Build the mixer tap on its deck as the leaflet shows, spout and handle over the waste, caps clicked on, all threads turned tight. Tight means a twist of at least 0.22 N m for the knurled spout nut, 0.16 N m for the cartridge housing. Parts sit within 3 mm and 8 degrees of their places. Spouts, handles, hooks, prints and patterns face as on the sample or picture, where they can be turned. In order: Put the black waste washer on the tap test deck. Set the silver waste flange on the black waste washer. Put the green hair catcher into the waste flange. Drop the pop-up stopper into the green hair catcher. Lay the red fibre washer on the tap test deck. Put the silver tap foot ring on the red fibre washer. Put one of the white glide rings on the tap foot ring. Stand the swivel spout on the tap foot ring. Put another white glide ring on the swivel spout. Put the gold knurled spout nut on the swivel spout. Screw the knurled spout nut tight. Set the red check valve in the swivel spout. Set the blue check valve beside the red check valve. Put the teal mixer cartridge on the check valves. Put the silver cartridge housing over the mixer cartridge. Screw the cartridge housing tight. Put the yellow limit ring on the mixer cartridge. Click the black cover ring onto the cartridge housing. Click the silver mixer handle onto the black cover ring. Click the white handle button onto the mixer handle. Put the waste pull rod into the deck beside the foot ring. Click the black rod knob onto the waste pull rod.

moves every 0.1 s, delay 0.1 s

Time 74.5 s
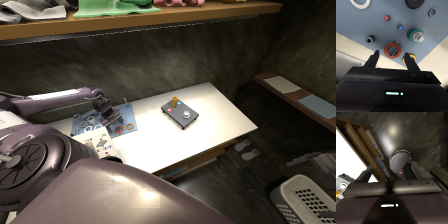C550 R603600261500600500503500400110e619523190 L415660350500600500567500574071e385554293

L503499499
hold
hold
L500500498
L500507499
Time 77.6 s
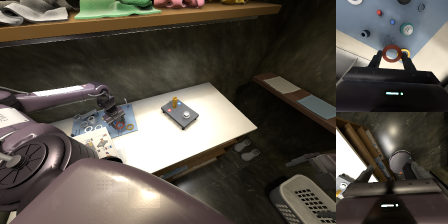C550 R603601261500600500503500400110e620523190 L423655354500600500567500574055e387554296

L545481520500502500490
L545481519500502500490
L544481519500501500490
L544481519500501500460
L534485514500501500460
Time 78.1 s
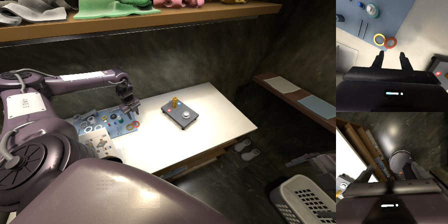C550 R602601261500600500503500400110e619523190 L447645365500600500569500572045e398551312

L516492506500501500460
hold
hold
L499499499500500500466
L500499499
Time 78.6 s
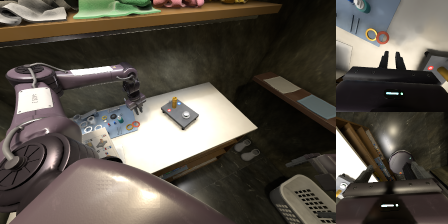C550 R602601261500600500503500400110e620523190 L453642368500600500570500571005e404550318

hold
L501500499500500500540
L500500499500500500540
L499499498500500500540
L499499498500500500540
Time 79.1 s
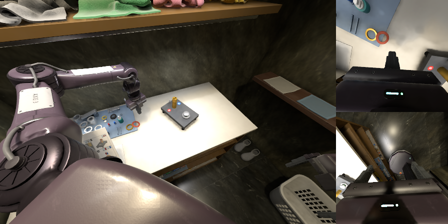C550 R602601261500600500503500400110e619523189 L453642367499600499570501571000e404550318

L500499499501500500540
L500499499501500500540
L500499499500500500540
L500499499500500500530
hold
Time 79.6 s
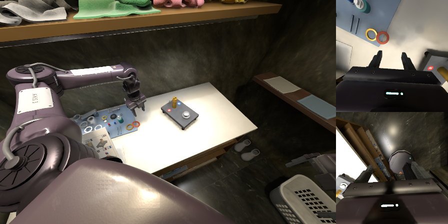C550 R602601261500600500503500400110e619523190 L453642367499600500570500572062e404550318

hold
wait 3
L492510496500499500500
L484521493500498500500
L478529490500497500500
L477531490500497499500
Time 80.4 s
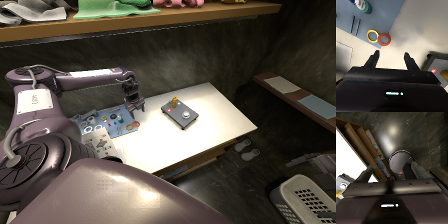C550 R602601261500600500503500400110e619523190 L450647366499600500569501573071e402551316

L481526492500498499500
L489519495501498500500
L496512498501499500500
L499507499
L500503498
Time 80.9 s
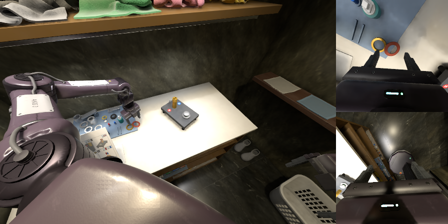C550 R603601261500600500503500400110e619523190 L442660363500600500566500575071e400554314

hold
L500499499
hold
hold
L501499499500498500500
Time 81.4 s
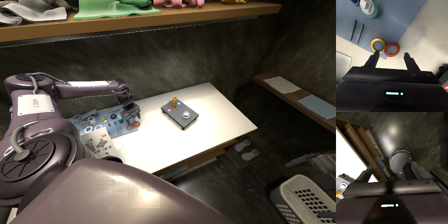C550 R602601261500600500503500400110e619523190 L442661363500600500566500575071e400554314

L500499499499495501500
L500500499499490502500
L500500499499486503500
L500500498499484504500
L500500498499482504500
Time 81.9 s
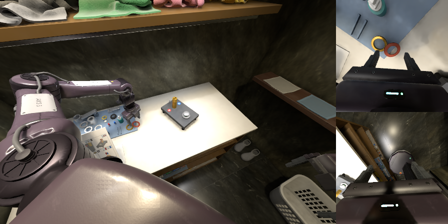C550 R602601261500600500503500400110e619523190 L442661363497600498552503585071e402555315

L500500499499482504500
L500499499499482504500
L500499499499482505500e512499510
L500500499500482505500
L500500500500482505500
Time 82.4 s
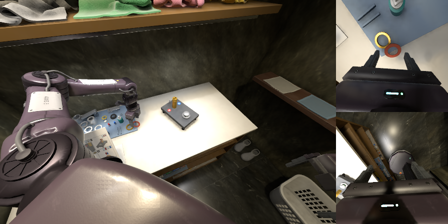C550 R602601261500600500503500400110e619523190 L442661363489599494516508598071e407555320

L500500498500482505500
L500500498501482505500
L500500499501482505500
L500500499501482505500
L500499499501483505500
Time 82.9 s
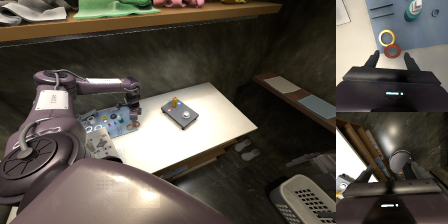C550 R602601261500600500503500400110e619523190 L442662363483598490481507598071e411557323

L500499499501483506500
L500500499501482506500
L500500499502482506500
L500500499502483506500e512501506
L500499499503483506500e514496508
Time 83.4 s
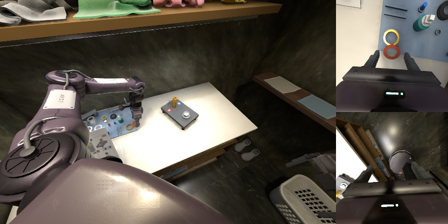C550 R602601261500600500503500400110e619523189 L442662363476596486449500586071e416558326

L500499499503483506500e516493509
L500500499503484506500
L500500499502486506500e514500506
L500499499502490504500
L500498499501494502500
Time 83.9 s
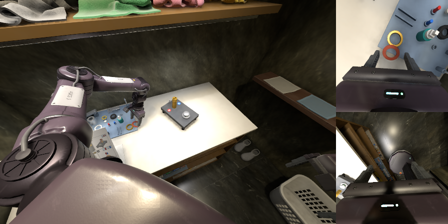C550 R602601261500600500503500400110e619523189 L442662363471594483429491570071e422556329

L499499498500497501500
hold
hold
hold
L500507499
L500515499
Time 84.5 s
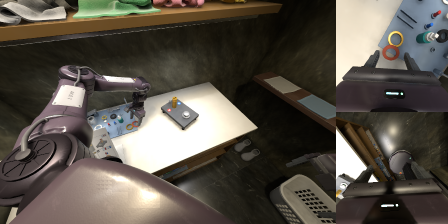C550 R602601261500600500503500400110e619523189 L442662363470594482427489567071e423557329

L500515499
L500511499
L500506499
L499503498
hold
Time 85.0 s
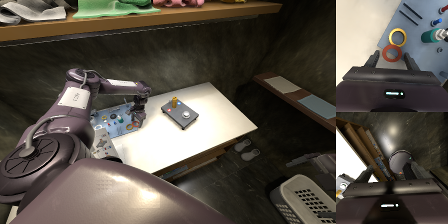C550 R602601261500600500503500400110e619523189 L442669363470594482427490567071e425560330

hold
L500499500501500500460
L500499500501500500460
L500499499500500500460
hold
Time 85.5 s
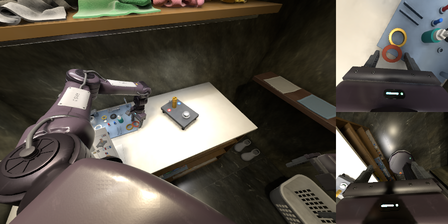C550 R602601261500600500503500400110e619523189 L442669363470594483427489567071e425560330

hold
L500499499500500500460
L500499499500500500490
L499499499500500500490
L499499499500500500490
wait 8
L499486498
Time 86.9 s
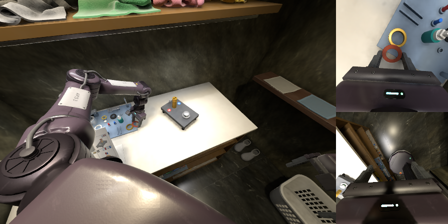C550 R602601261500600500503500400110e619523189 L442669363470594482427489567056e425560330

L500473499501500499500
L504469501503502496500
L509472503504506492500e482485493
L515478506504510490500e486488494
L520484509504514490500e492491497
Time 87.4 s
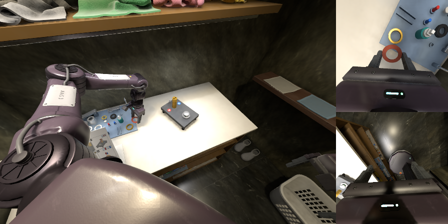C550 R602601261500600500503500400110e619523189 L445656365477597488430492571056e417554327

L523487511504516492500
L524486511503517492500
L525485510502517492500
L524484509501517492500
L524485509501518493500
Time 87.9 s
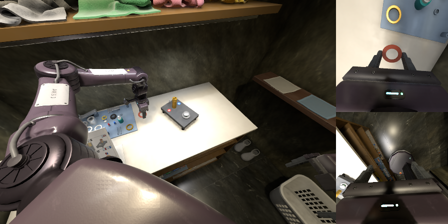C550 R602601261500600500503500400110e619523189 L459648371492600499457498590056e415550325

L524484509501517493500
L524484509500517495500
L522485509500518497500
L522485509500518499500
L523484509500517500500
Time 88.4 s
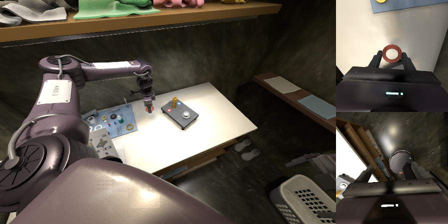C550 R602601261500600500503500400110e619523189 L472640377500600500490500600056e421547328

L523484509500517500500
L522485509500518500500e525486508
L522485509501518500500e527482507
L521484509501518500500e527486506
L522484509500517500500e529492506
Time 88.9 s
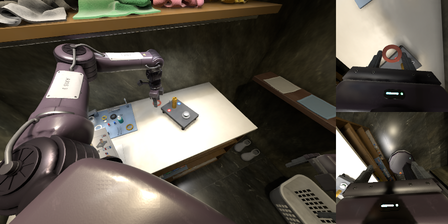C550 R602601261500600500503500400110e619523189 L484632382500600501524500597056e433540332

L522486509500517500500e529493505
L524488510500518500500
L526491511500518500500
L528495511500518500500
L530498512501517500500
